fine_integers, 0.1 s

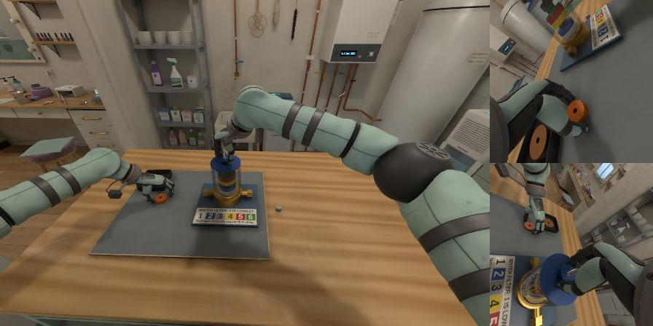R 597 73 179, 0 0 -100, 71 71 0, 26, tips 13 20 104, 18 59 105, 3 58 104. L 588 301 21, 0 0 -100, -57 82 0, 48, tips 13 -9 104, 18 -70 106, 4 -70 105. Base. Head 1 28. Camera 158 4 487, 81 2 -59, 2 -100 0
59725,7315,17892,-11987,-29023,-2,2643,1302,1952,10441,1797,5874,10512,337,5834,10447,58787,30133,2118,-9315,29970,13,4820,1280,-881,10426,1763,-6970,10550,356,-6951,10533,0,0,0,240,4954

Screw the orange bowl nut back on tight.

59646,7338,17648,-11989,-29021,-7,1155,1517,3877,9830,1710,4542,10131,376,5301,10251,58734,30136,2072,-9310,29977,34,4842,1263,-875,10425,1765,-6952,10550,403,-6971,10547,1,-10,1,246,4955
